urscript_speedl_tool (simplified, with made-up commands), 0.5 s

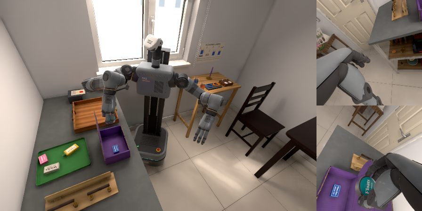R -217 575 584, -13 99 5, 8 7 -99, 47, tips 17 13 124, 26 76 125, 6 77 125, -13 42 57. L 312 659 579, 0 100 0, 47 0 88, 96, tips 17 13 122, 29 -106 123, 6 -107 125, -18 -107 121. Base. Camera 860, 5 62 78, 100 -9 0

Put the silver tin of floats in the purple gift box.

right: speedl(in_tool([0.012, -0.053, 0.216, -0.03, 0.14, 0.45]), a=5)
right: rq_move(169)
right: set_thumb([0.000, 0.000, 0.000])
right: set_index([0.000, 0.000, 0.000])
right: set_middle([0.000, 0.000, 0.000])
right: set_ring([0.000, 0.000, 0.000])
left: speedl(in_tool([0.000, 0.000, 0.000, 0.00, 0.00, 0.00]), a=5)
left: rq_move(0)
left: set_thumb([0.000, 0.000, 0.000])
left: set_index([0.000, 0.000, 0.000])
left: set_middle([0.000, 0.000, 0.000])
left: set_ring([0.000, 0.000, 0.000])
set_base([0.000, 0.000, 0.000])
